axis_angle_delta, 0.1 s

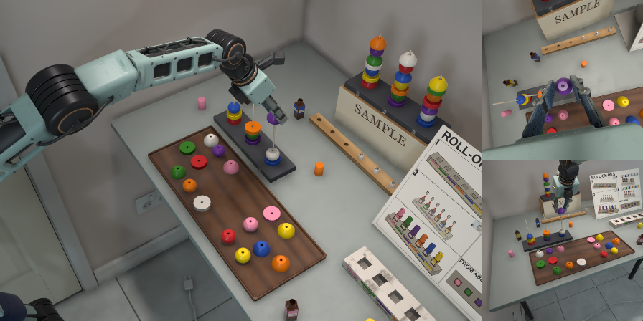R 831 -32 201, 49 -3 -87, -6 -100 0, 38. Camera 197 -749 1091, 39 53 -75, 80 -60 -1

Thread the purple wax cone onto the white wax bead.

position: -0.1 -0.1 -1.1; gripper: 3.6
